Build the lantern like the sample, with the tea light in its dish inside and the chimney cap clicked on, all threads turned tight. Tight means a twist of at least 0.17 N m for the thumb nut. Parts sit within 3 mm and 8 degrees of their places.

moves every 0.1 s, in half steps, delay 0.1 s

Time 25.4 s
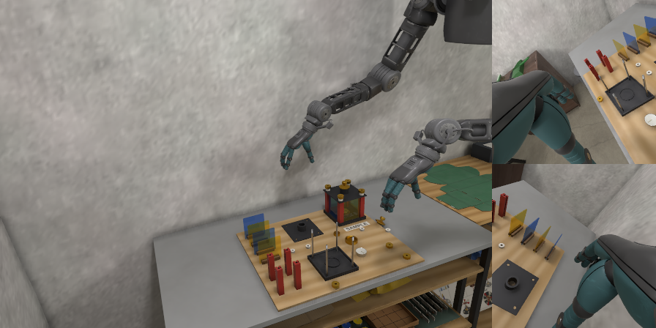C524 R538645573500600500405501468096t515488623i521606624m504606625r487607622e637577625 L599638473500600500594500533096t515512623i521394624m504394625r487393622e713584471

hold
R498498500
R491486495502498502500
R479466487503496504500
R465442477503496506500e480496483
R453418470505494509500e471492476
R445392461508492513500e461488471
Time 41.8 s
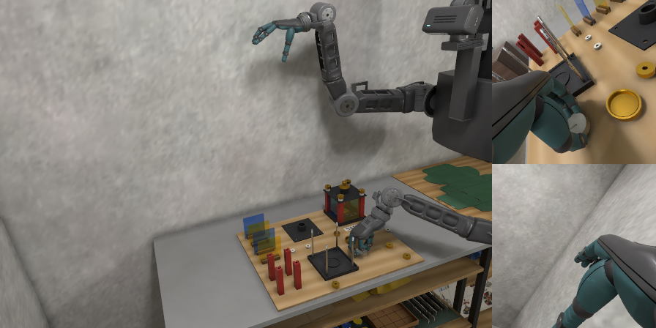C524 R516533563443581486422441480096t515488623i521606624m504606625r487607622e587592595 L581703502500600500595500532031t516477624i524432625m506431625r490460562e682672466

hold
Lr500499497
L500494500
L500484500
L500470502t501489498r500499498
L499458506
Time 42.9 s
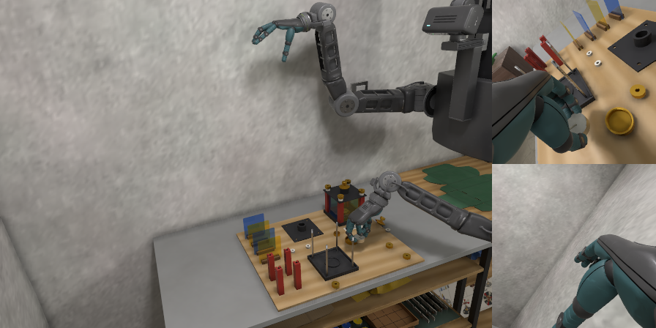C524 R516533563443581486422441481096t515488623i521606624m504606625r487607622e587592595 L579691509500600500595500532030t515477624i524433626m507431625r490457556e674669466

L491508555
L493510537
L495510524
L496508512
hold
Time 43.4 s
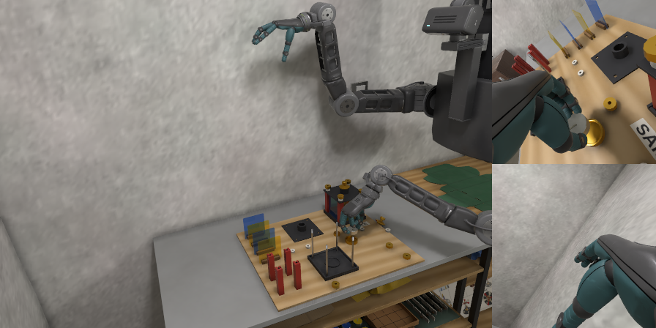C524 R516533563443581487422441480096t515488623i521606624m504606625r487607622e587592595 L577692521500600500595500532030t515477624i524433626m507431625r490457556e669669474

hold
L500502498
L500506498
L500514500
L500518500
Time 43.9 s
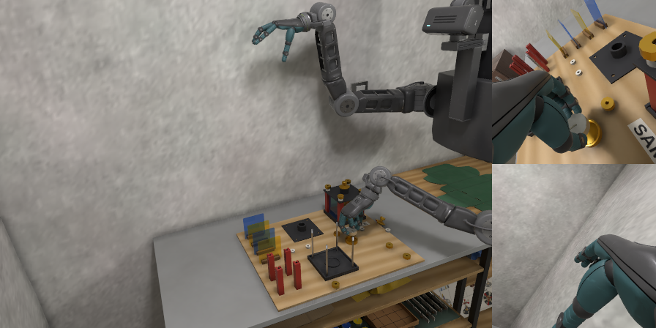C524 R516533563443581486422441480096t515488623i521606624m504606625r487607622e587592595 L577693521500600500595500532030t515477624i524433626m507431625r490457556e670669474

L500522500
L500524498
L502524500t502489498
L502520500
L500514500
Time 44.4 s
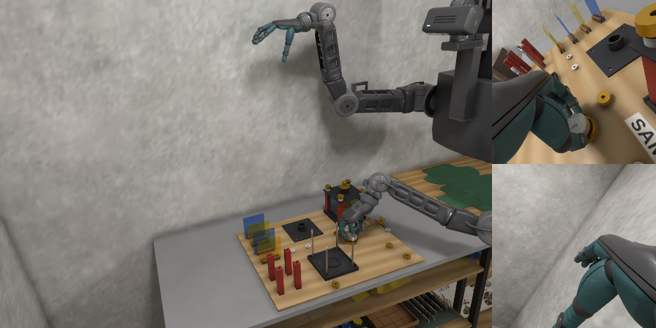C524 R516533563443581486422441480096t515488623i521606624m504606625r487607622e587592595 L577699521500600500595500532030t516477624i524433626m507431625r490457556e671670474

L498510500t501491498i499504499m500504499
Lt500497500i500501500m500501500
Lt500501500i500499500m500499500
Lt500503500i500497500m500496500
Lt500505500i500495500m500494500
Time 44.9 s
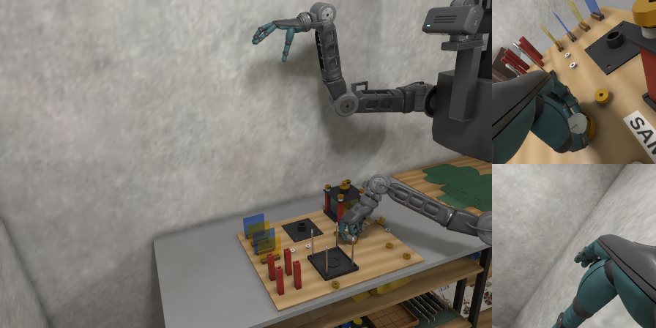C524 R516533563443581486422441480096t515488623i521606624m504606625r487607622e587592595 L577701521500600500595500532033t516479625i524432626m507431625r490457556e672670474

Lt499512500i500486500m500487500r500502504
Lt499508500i500489500r500503506
Lt499504500m500494500r500502508
hold
Lr500500504
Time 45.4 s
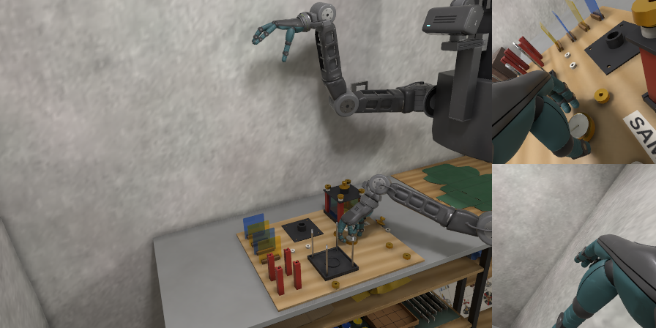C524 R516533563443581486422441480096t515488623i521606624m504606625r487607622e587592595 L577701521500600500595500532055t515488625i524419626m507418625r490460563e672670474

hold
Lr500500502
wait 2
L500490500
L500480500
L500470500500494500500
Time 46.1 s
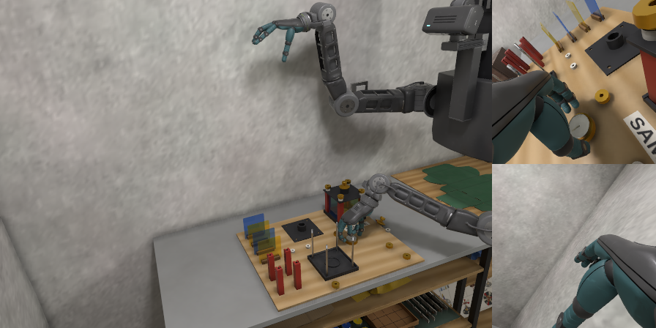C524 R516533563443581486422441480096t515488623i521606624m504606625r487607622e587592595 L577700521500600500595500532054t515488625i524419626m507419625r490460566e672670474

L500468500500488500500t500501500i500499500m500499500
L500468502500482500500
L500474502500476500500t500502500i500498500m500498500
L500486502500470500500
L500496502500466500500t500502500i500498500m500498500e486494526
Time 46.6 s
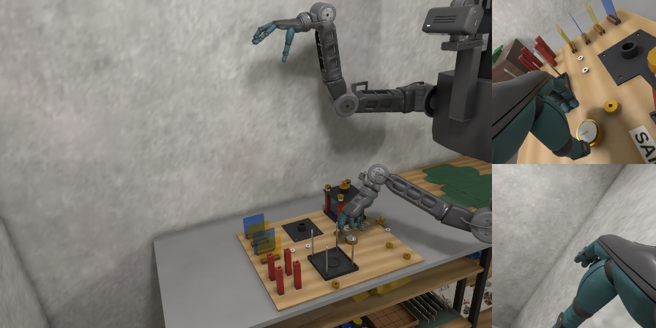C524 R516533563443581486422441480096t515488623i521606624m504606625r487607622e587592595 L577692521500600500589500546057t515489625i524417626m507417625r490460566e669669478

L502502502500466500500e480490518
L500502502500466500500t500502500i500498500m500498500e474486511
L500502502500470500500e473484507
L500500502500474500500e474482501
L500500500500482500500
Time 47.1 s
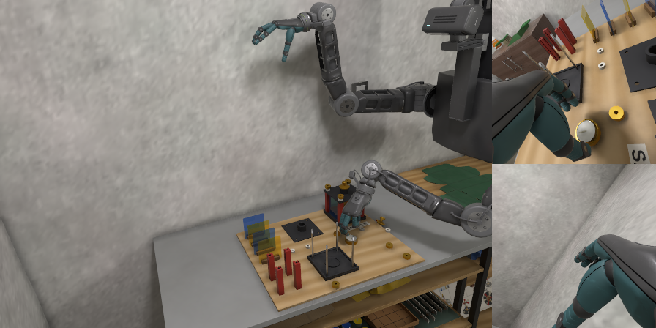C524 R516533563443581487422441480096t515488623i521606624m504606625r487607622e587592595 L577692522499600500572500570061t515491625i524415626m507415625r490460566e664667482

L500502500500488498500e484490498
hold
hold
hold
hold
L500508498
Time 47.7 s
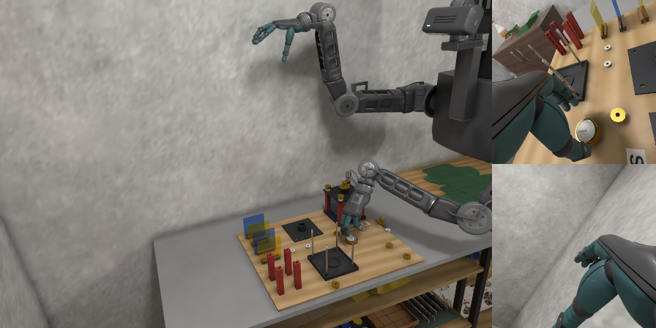C524 R516533563443581487422441480096t515488623i521606624m504606625r487607622e587592595 L577693522500600500566500575062t515491625i524415626m507415625r490460566e661664482

L500518498e498496488
L502532496e496494481
L501540494e500498486
L500542498500500500500e507504495
L502536500
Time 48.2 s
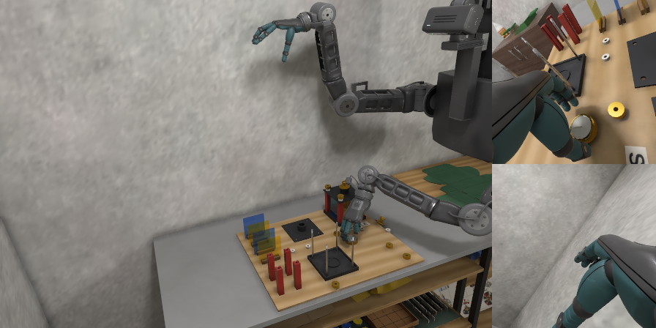C524 R516533563443581486422441480096t515488623i521606624m504606625r487607622e587592595 L577700521500600500566500575062t515491625i524415626m507415625r490460566e661664479

L500522500
L500512500
hold
L500502500
Lt500496500i499504500m500505500
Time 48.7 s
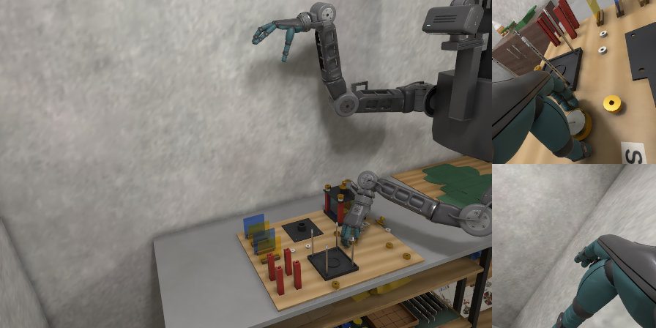C524 R516533563443581486422441480096t515488623i521606624m504606625r487607622e587592595 L577704521500600500566500575062t515491625i524415626m507415625r490460566e662665480

hold
Li500504500
Lt500496500i500505500m500505500
Lm500505500
Lt500496500i500505500m500505500
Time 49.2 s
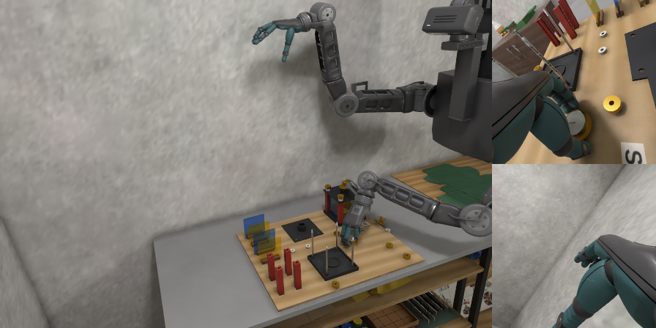C524 R516533563443581486422441480096t515488623i521606624m504606625r487607622e587592595 L577704521500600500566500575053t515488625i524419626m507421625r490460566e662665480

Lt500496500i500505500m500505500
Lt500496500i500505500m500505500
Lt500496500i500506500m500505500
Lt500495500i500506500m500505500
Lt500500499i500506500m500499500
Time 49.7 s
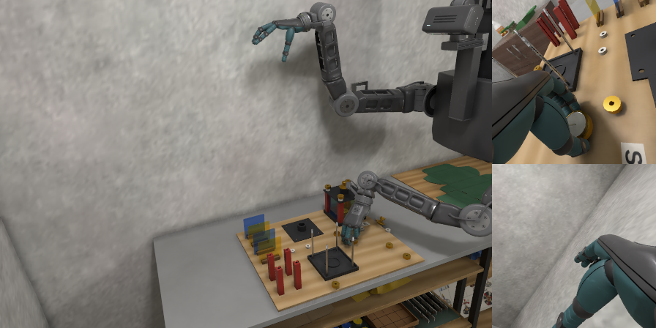C524 R516533563443581486422441480096t515488623i521606624m504606625r487607622e587592595 L577704521500600500566500575044t515485625i524426626m506428625r490460566e662665479

Li500507500m500499500
Li500507500
Lt500496500i500503499m500502499
L502502502500500500500t501488499i499505498m500505498r500500498
Lt502481498i499507498m500508498r500500497
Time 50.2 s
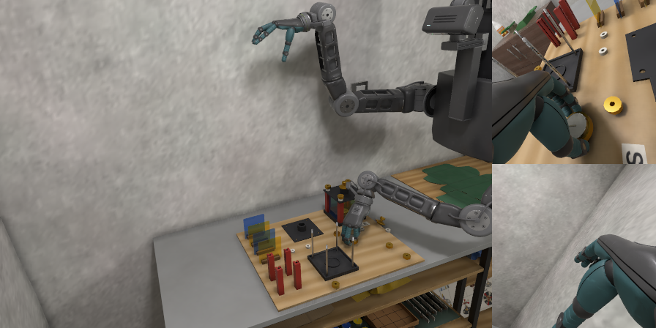C524 R516533563443581486422441480096t515488623i521606624m504606625r487607622e587592595 L577704521500600500566500575042t514486624i524430626m507428625r490460566e662665479

Lt502481497i499509498m499508498
Li499510498m499509498r500500497
Lr500500497
hold
Lt502482497r500500497
L500500500
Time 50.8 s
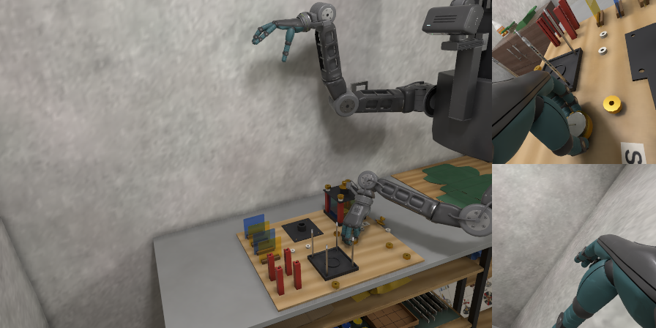C524 R516533563443581486422441480096t515488623i521606624m504606625r487607622e587592595 L577704521500600500566500575039t515483624i524430626m506429625r490460561e662665480

L500490500r500499497
L502476500
L500454500
L498434500r500499498
L498414500
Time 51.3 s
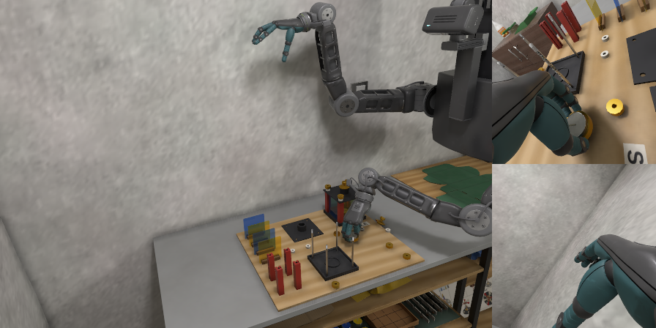C524 R516533563443581486422441480096t515488623i521606624m504606625r487607622e587592595 L577699521500600500566500575039t515483624i524430626m506429625r490459558e661664479

L500404500500502500500e471478494
L498400498500506500500
L493406491498508500500e460464481
L482420480500510498500e460458469
L470436466500514498500e469462462
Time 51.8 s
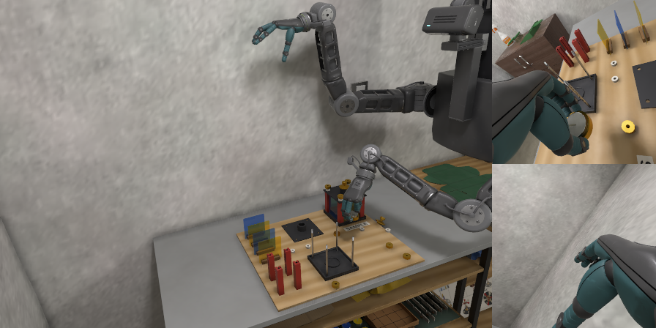C524 R516533563443581486422441480096t515488623i521606624m504606625r487607622e587592595 L576675520499600500569501573039t515483624i524430626m506429625r490458556e654658477

L456458448500514500500e481470461
L448476437500514500500
L439488426500514500500
L435494423500516500500
L441504430500514502500
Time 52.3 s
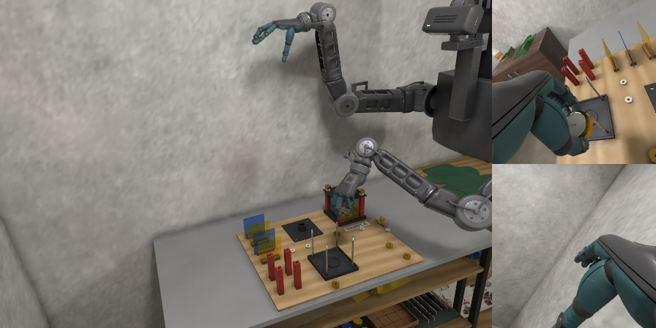C524 R516533563443581486422441480096t515488623i521606624m504606625r487607622e587592595 L565665506500600500577500564039t515483624i524430626m506429625r490458556e649650467

L449518439500510502500t500481497i498510498m501508498r500499500
L463538455500508500500
L476556471500506500500
L488576486e517516492
L497586496
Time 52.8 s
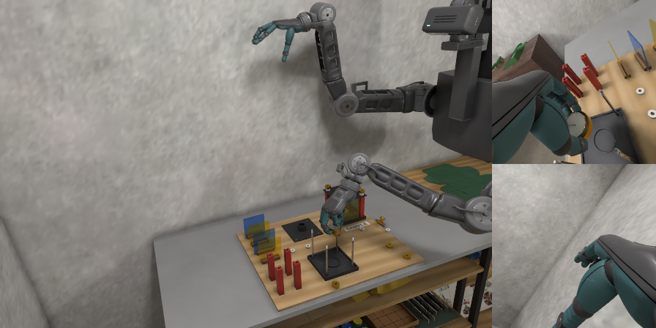C524 R516533563443581486422441480096t515488623i521606624m504606625r487607622e587592595 L553672492500600500583500556039t514483624i524430626m507429625r490457556e649649461

L500582500t503482496
L500568502
L500548502
L500530500
L500514500
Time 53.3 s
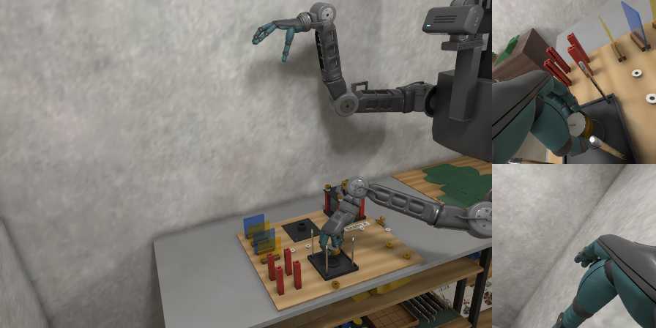C524 R516533563443581487422441480096t515488623i521606624m504606625r487607622e587592595 L553690492500600500583500556039t514483624i524430626m507429625r490457556e653653462

L500504500
hold
hold
L500504500
L498508500
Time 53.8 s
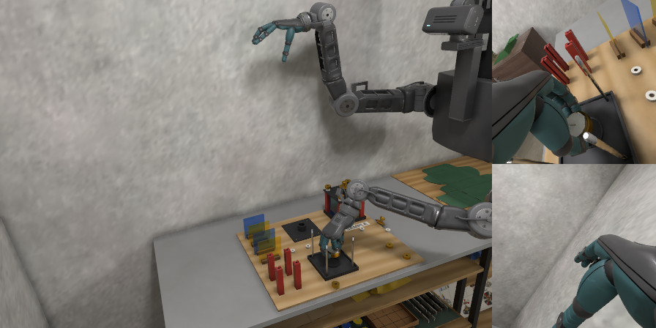C524 R516533563443581486422441480096t515488623i521606624m504606625r487607622e587592595 L553692492500600500583500556039t515483624i524430626m507429625r490457556e654654462

L496516499
L496520498
L496524498
L498524500
L498524500
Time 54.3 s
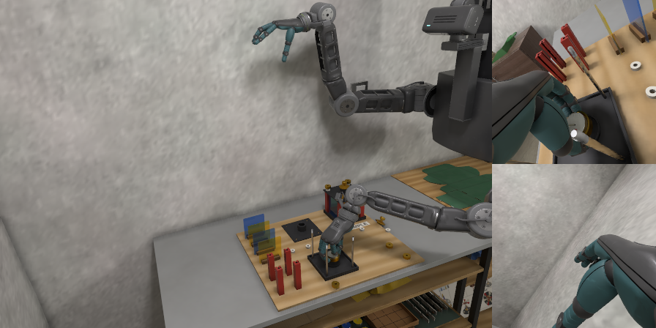C524 R516533563443581486422441480096t515488623i521606624m504606625r487607622e587592595 L552697491500600500583500556039t515483624i524430626m507429625r490457556e654655463

L500522500
L500516500
L500510502t502486498i499508498m499507498
Lt501495500i500502500m500502500
Lt500501500i500499500m500498501
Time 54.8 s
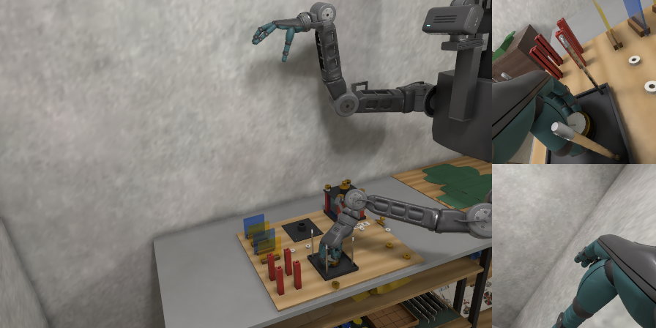C524 R516533563443581486422441480096t515488623i521606624m504606625r487607622e587592595 L552701491499600500583501556039t515484624i524431626m506430625r490457556e655655464

Lt499502500i500496500m501496501
Lt499504500i500494500m501493501
Lt500509500i500486500m500485501r500502504
Lt500507500i500489500m500483501r500503506
Lt500501500m499490500r500503507
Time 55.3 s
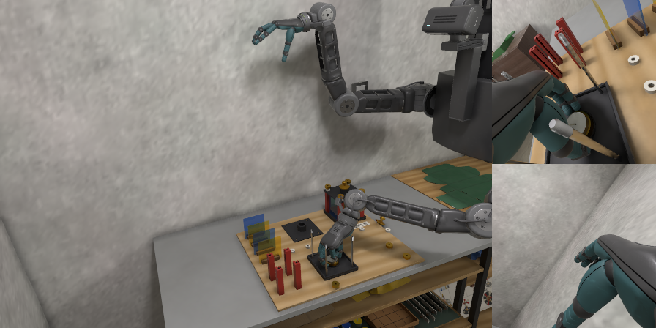C524 R516533563443581486422441480096t515488623i521606624m504606625r487607622e587592595 L552702491500600500583500556057t515491624i524420626m507420626r490458558e655655464

Lt500497500m499498499r500501506
Lm500502500
Lm500503500r500499503
Li500501499
hold
hold
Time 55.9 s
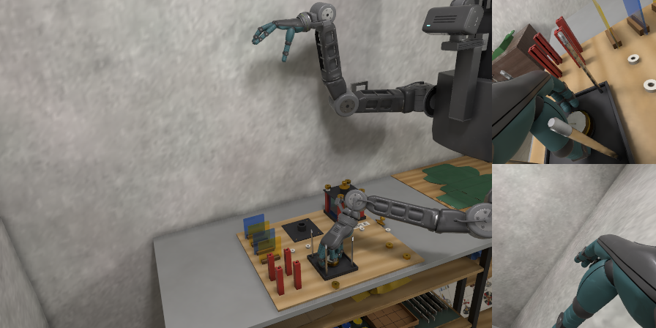C524 R516533563443581486422441480096t515488623i521606624m504606625r487607622e587592595 L552702491500600500583500556058t515490624i524417625m506416625r490459566e655656464

hold
L500488500
L500474500
L498452498e492486487
L500434498
L498418498
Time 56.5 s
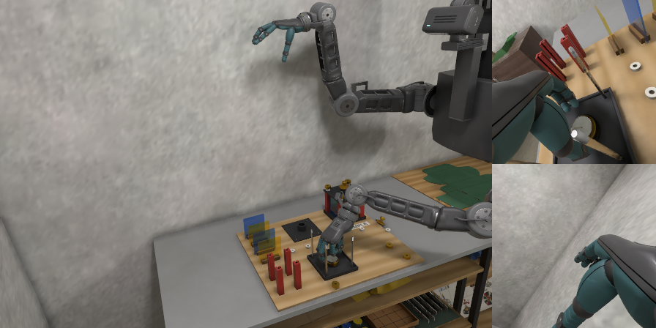C524 R516533563443581486422441480096t515488623i521606624m504606625r487607622e587592595 L552694491500600500583500556058t515490624i524417625m506416625r490459566e654654463

L500412500
L500414500
L500424500
L500444500
L500464500
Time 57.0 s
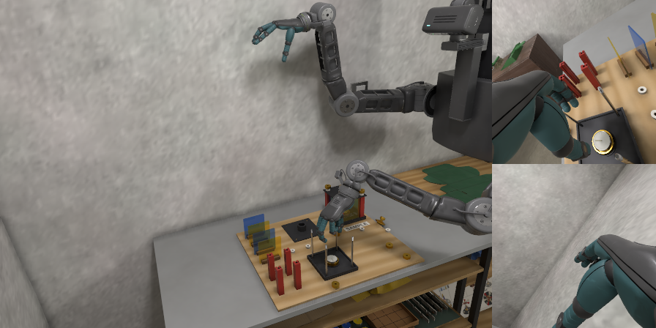C524 R516533563443581486422441480096t515488623i521606624m504606625r487607622e587592595 L552673491499600500583500556058t515490624i524417625m506416625r490459566e650649461

L500484500
L500494500
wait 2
Li499498501m500501500
Lt500505501i497493502m499512496
Lt500513501i495485501m499530481
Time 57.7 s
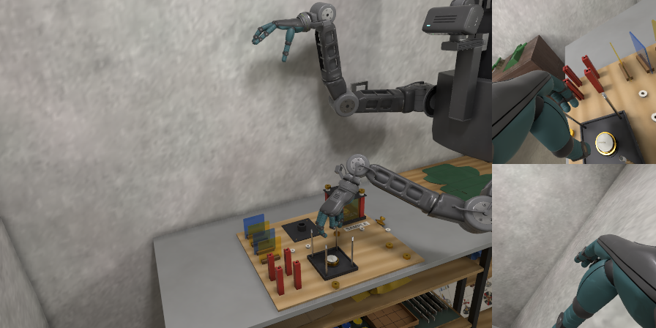C524 R516533563443581486422441480096t515488623i521606624m504606625r487607622e587592595 L552670491500600500583500556058t515490624i524417625m506417625r490459566e649648461

Lt500519499i494482498m499536462
Lt501517498i494485497m500527459
Li498492498m500510471
Li497497499m501503488
Li499500500m501501494
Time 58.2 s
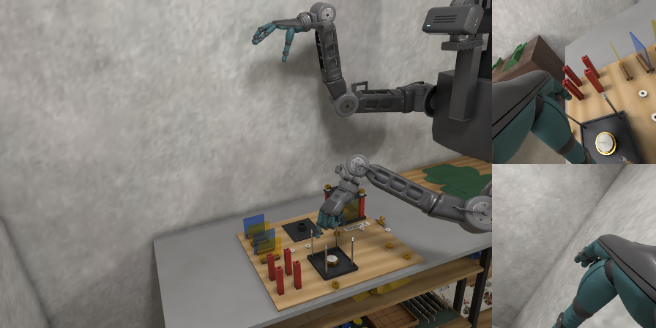C524 R516533563443581486422441480096t515488623i521606624m504606625r487607622e587592595 L552670491500600500583500556071t515511623i516394624m505456581r490459566e649648461

Lm501500496
B503500500
B514500500
B528500500
B542500500
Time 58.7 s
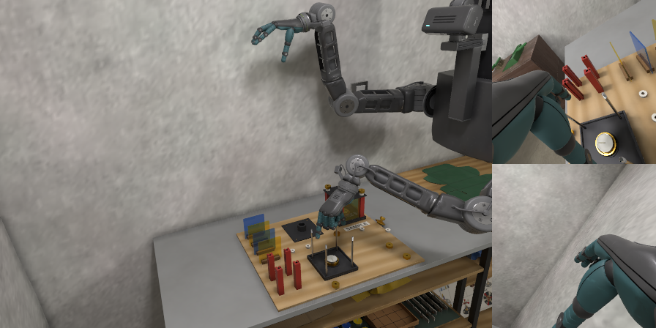C524 R515533563443581487421441480096t515488623i521606624m504606625r487607622e585592595 L551671491500600500583500556072t516512623i515394624m506456574r490459566e647648460

B553500500
B560500500
B562500500
B560500500
B553500500
